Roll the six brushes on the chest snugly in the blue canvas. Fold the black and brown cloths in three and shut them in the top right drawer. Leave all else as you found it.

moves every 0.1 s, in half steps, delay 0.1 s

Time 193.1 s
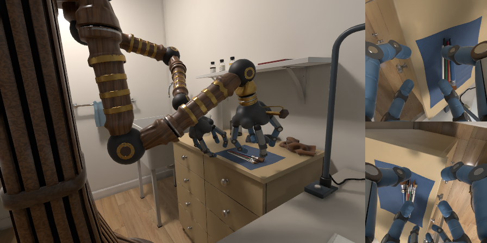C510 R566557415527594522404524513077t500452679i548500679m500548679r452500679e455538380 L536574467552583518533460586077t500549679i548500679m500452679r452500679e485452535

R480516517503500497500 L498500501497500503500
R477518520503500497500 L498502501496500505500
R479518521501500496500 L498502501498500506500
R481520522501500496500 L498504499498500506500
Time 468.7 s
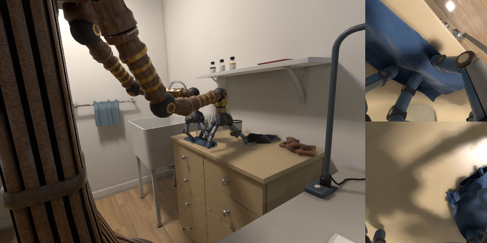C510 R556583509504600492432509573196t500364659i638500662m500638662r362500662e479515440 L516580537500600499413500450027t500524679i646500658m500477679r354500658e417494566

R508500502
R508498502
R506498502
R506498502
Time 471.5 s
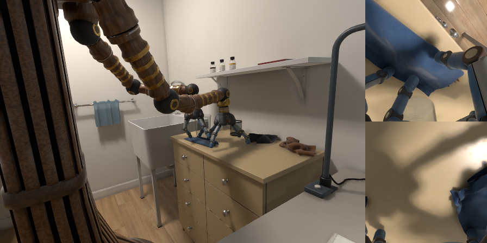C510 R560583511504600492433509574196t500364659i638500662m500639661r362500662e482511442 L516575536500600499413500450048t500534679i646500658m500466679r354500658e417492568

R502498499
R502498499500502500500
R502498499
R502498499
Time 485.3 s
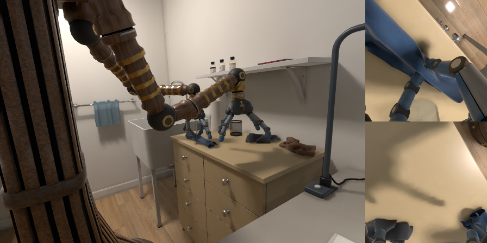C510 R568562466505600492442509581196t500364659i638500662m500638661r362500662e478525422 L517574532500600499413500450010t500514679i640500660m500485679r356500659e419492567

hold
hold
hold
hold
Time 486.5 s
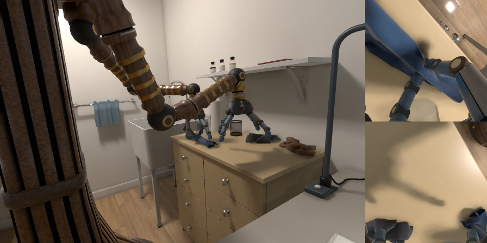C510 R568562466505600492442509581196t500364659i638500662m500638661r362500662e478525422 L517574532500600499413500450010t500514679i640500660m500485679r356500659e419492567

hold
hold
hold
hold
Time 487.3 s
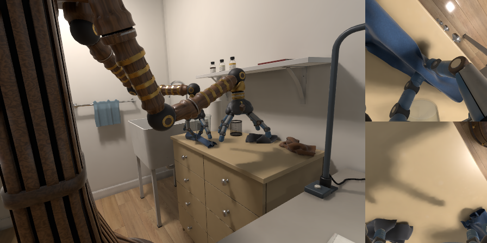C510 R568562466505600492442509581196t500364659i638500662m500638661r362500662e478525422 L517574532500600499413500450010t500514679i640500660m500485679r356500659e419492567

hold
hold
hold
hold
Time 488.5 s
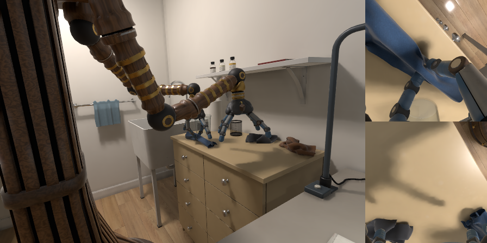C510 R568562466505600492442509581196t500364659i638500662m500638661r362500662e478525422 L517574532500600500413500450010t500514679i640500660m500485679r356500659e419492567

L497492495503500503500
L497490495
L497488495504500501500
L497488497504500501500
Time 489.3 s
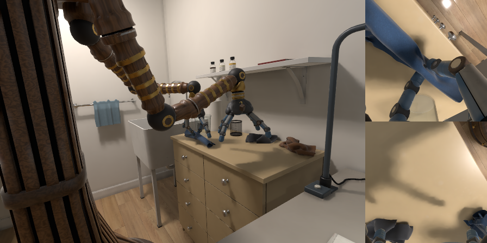C510 R568561466505600492442509581196t500364659i638500662m500638661r362500662e478525422 L516570531497600504413500450010t500514679i640500660m500485679r356500659e422490568

L497494497
L499494498
hold
hold
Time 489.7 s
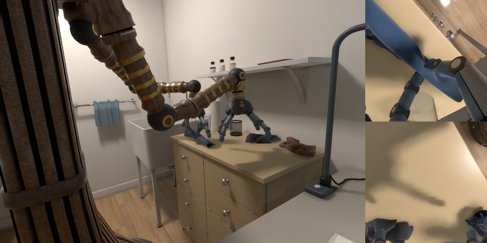C510 R568561466505600492442509581196t500364659i638500662m500638661r362500662e478525422 L516569532497600506413500450010t500514679i640500660m500485679r356500659e422490568

hold
hold
hold
hold
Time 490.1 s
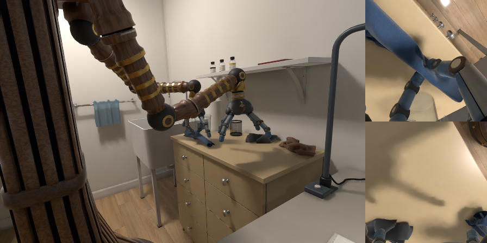C510 R568562466505600492442509581196t500364659i638500662m500638661r362500662e478525422 L516569532497600506413500450010t500514679i640500660m500485679r356500659e422490568

hold
hold
hold
hold
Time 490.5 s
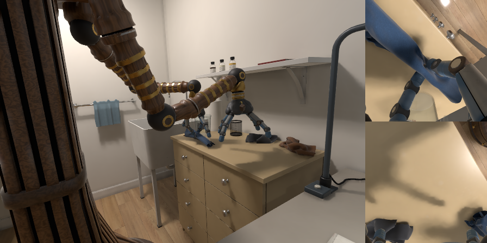C510 R568562466505600492442509581196t500364659i638500662m500638661r362500662e478525422 L516569532497600506413500450010t500514679i640500660m500485679r356500659e422490568

hold
hold
hold
hold
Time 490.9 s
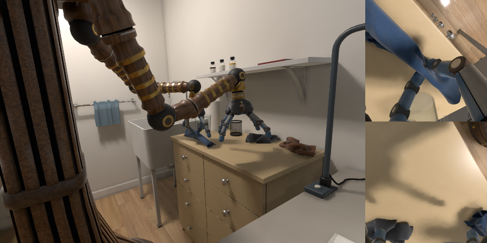C510 R568562466505600492442509581196t500364659i638500662m500638661r362500662e478525422 L516569532497600506413500450010t500514679i640500660m500485679r356500659e422490568

hold
hold
hold
hold
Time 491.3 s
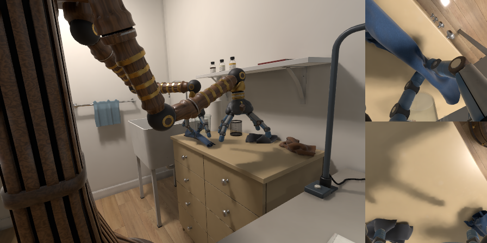C510 R568562466505600492442509581196t500364659i638500662m500638661r362500662e478525422 L516569532497600506413500450010t500514679i640500660m500485679r356500659e422490568

hold
hold
hold
hold
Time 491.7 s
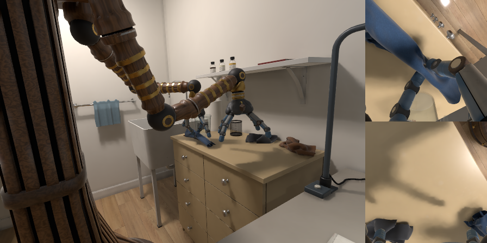C510 R568562466505600492442509581196t500364659i638500662m500638661r362500662e478525422 L516569532497600506413500450010t500514679i640500660m499485679r356500659e422490568

hold
hold
hold
hold
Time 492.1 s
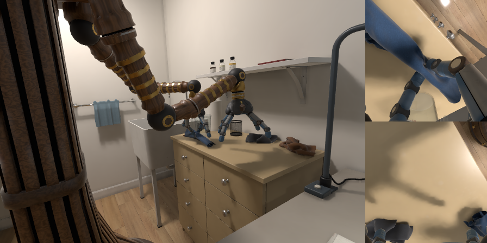C510 R568562466505600492442509581196t500364659i638500662m500638661r362500662e478525422 L516569532497600506413500450010t500514679i640500660m499485679r356500659e422490568

hold
hold
hold
hold
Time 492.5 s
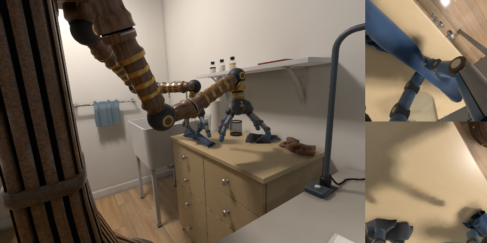C510 R568562466505600492442509581196t500364659i638500662m500638661r362500662e478525422 L516569532497600506413500450010t500514679i640500660m499484679r356500659e422490568

hold
hold
hold
hold
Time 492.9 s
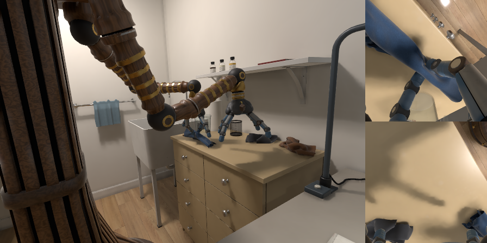C510 R568562466505600492442509581196t500364659i638500662m500638661r362500662e478525422 L516569532497600506413500450010t500514679i640500660m500484679r356500659e422490568

hold
hold
hold
hold
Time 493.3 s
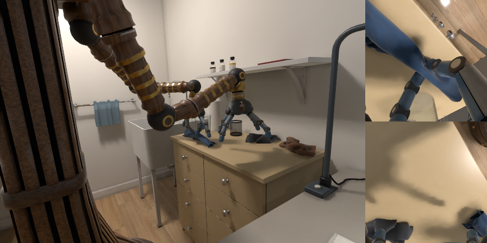C510 R568562466505600492442509581196t500364659i638500662m500638661r362500662e478525422 L516569532497600506413500450010t500514679i640500660m499484679r356500659e422490568

hold
hold
hold
hold
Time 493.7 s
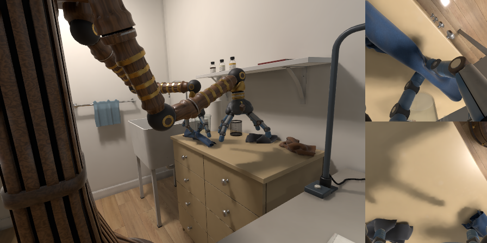C510 R568562466505600492442509581196t500364659i638500662m500638661r362500662e478525422 L516569532497600506413500450010t500514679i640500660m499484679r356500659e422490568

hold
hold
hold
hold
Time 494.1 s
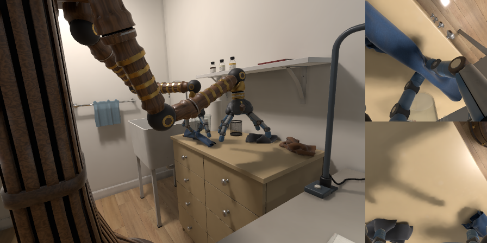C510 R568562466505600492442509581196t500364659i638500662m500638661r362500662e478525422 L516569532497600506413500450010t500514679i640500660m500484679r356500659e422490568

hold
hold
hold
hold
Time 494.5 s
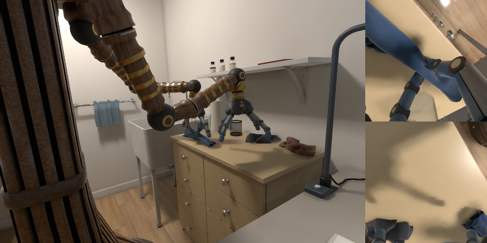C510 R568562466505600492442509581196t500364659i638500662m500638661r362500662e478525422 L516569532497600506413500450010t500514679i640500660m499484679r356500659e422490568

hold
hold
hold
hold
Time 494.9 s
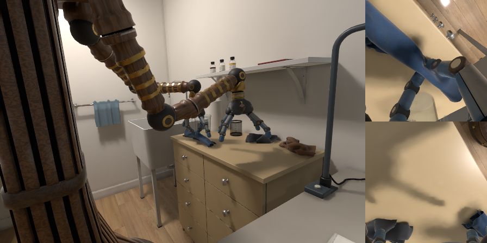C510 R568562466505600492442509581196t500364659i638500662m500638661r362500662e478525422 L516569532497600506413500450010t500514679i640500660m499484679r356500659e422490568

R499500496
R501500490500498500500 L499500498
R505498485501494502500 L496504499
R507496477503492503500 L496508501498500499500e499498502
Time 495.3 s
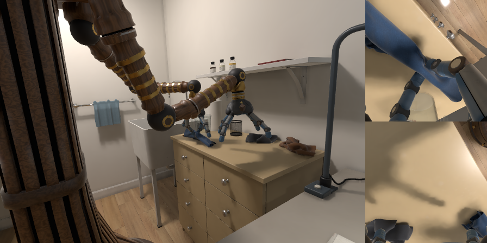C510 R568562465504600492441509580196t500364659i638500662m500638661r362500662e479525421 L516570532497600506413500450010t500514679i640500660m499484679r356500659e422490568

R508496471504492501500 L498510501
R510496467504490501500 L499512502496500499500
R510496467503488503500 L500514500497500497500
R510496465503490503500e509498498 L499514502497500497500
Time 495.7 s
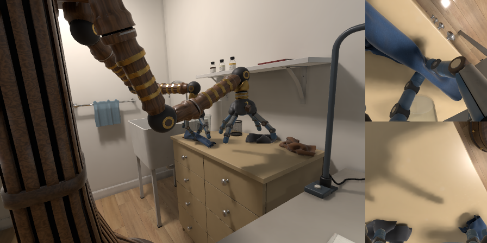C510 R570561459503600495435506576196t500364659i638500662m500638661r362500662e480526418 L515573532498600503413500450010t500514679i640500660m500484679r356500659e420491568

R512496466503490503500e503498505 L498512499
R510496465504488501500e501496511 L500512500499500498500
R510496465502488501500e500494515 L502514499499500498500
R509496469501490502500e503492518 L501514498496500499500
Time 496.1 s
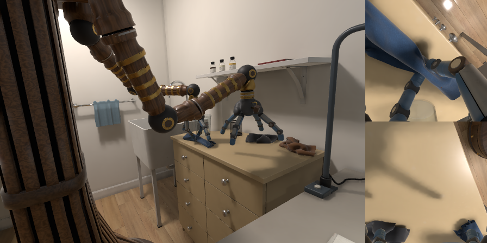C510 R573561452502600498428502570196t500364659i638500662m500638661r362500662e479526419 L516576533499600502413500450010t500514679i640500660m500484679r356500659e419493567

R508496471501492502500e506492516 L501512498
R507498475502494501500e504492514 L502508499499500498500
R506498481502494501500e503494511 L503504497
L501502498
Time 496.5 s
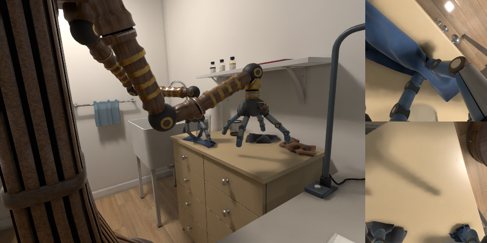C510 R575560446500600500424500565196t500364659i638500662m500638661r362500662e479525422 L516579533500600500413500450010t500514679i640500660m500484679r356500659e418494566

L499500498
hold
hold
hold
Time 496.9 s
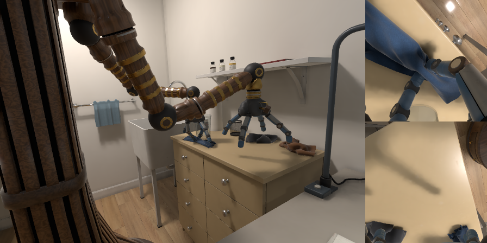C510 R575560446500600500423500564196t500364659i638500662m500638661r362500662e479525422 L516579532500600500413500450010t500514679i640500660m500484679r356500659e418494566

Rt500501501i499500501m500498501r502500501
Rt500507507i492500506m500492506r508500506
Rt500518514i482500512m500482512r518500512
Rt500524517i476500515m500476515r524500515
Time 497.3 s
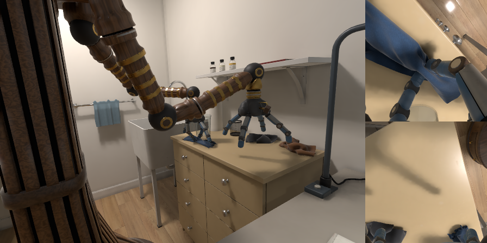C510 R575560446500600500423500564196t500368663i634500665m500634665r366500665e479525422 L516579532500600500413500450010t500514679i640500660m500484679r356500659e418494566

Rt500520513i479500512m500479512r521500512
Rt500511507
Rt500503503
Rt500500501
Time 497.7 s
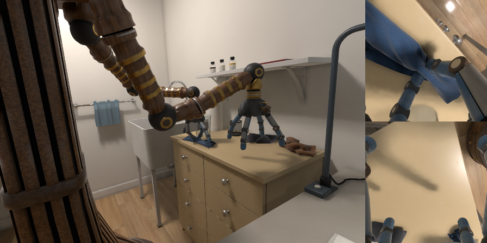C510 R575560446500600500423500564196t500391679i611500679m500611679r389500679e479525422 L516579532500600500413500450010t500514679i640500660m500484679r356500659e418494566

Ri499500500
Rt500502499i498500500m500498500r502500500
R499498496t500507499i493500500m500492500r508500500 L501498496
R502498494t500511499i488500500m500488500r512500500 L502498492
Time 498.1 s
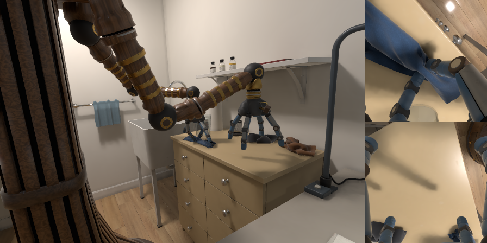C510 R575560446500600500423500564196t500392679i608500679m500609679r391500679e480525422 L517579532500600500413500450010t500514679i640500660m500484679r356500659e419494566

R502498494501502498500t500511500i489500500m500488500r511500500 L503500488
R502498494t500508500i489500500m500489500r511500500 L506500487
R502498492502502499500t500506500i489500500m500489500r511500500 L509498484
R504498493502502499500t500505500i489500500m500489500r511500500 L509498482
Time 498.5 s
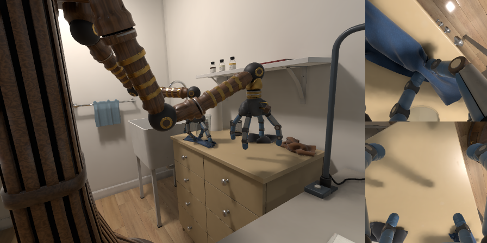C510 R575560445501600500424500565169t500405679i594500679m500593679r406500679e480525421 L518579530500600500413500450010t500514679i640500660m500484679r356500659e421494565

R505500491502504499500t500506500i489500500m500489500r511500500 L510498480
R505498491502504499500t500507500i489500500m500489500r511500500 L511498478
R503498488503504497500t500508500i489500500m500488500r511500500 L511498476
R503498488t500509500i489500500m500488500r511500500 L514500475
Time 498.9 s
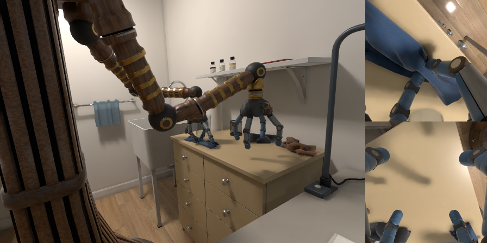C510 R577560444502600502426500567147t500413679i580500679m500580679r420500679e479525420 L520579526500600500413500450010t500514679i640500660m500484679r356500659e424495563

R505498489503502497500t500509500i489500500m500488500r511500500 L514500475e528496489
R505498489503504497500t500509500i488500500m500488500r512500500 L514498473500500500500
R505498489503504497500t500509500i488500500m500488500r512500500 L514498475
R505498489502504499500t500509500i488500500m500488500r512500500 L512500474
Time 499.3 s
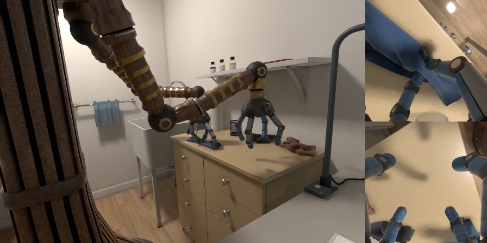C510 R578559442504600504427500569122t500424679i566500679m500565679r434500679e479526419 L524579521500600500413500450010t500514679i640500660m500484679r356500659e429495561

R505498489502504499500t500511500i495500500m500495500r505500500 L514498475
R505498489503504497500t500512500i494500500m500495500r506500500 L514498475
R505498489t500512500 L512498474
R505498491503502497500t500501500i495500499m500495499r505500499 L512498474
